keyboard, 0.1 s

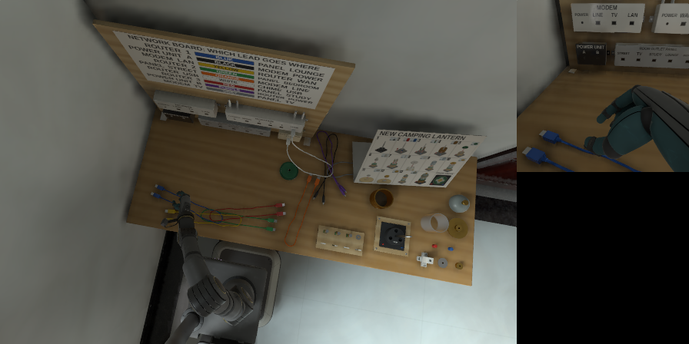R -326 1261 134, -63 72 30, 43 0 90, 14, tips 12 21 104, 13 58 106, 5 37 62. Base. Camera 1356, 1 98 19, 100 -1 0

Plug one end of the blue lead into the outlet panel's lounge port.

> a10 f2 w7 i1 j1 x1
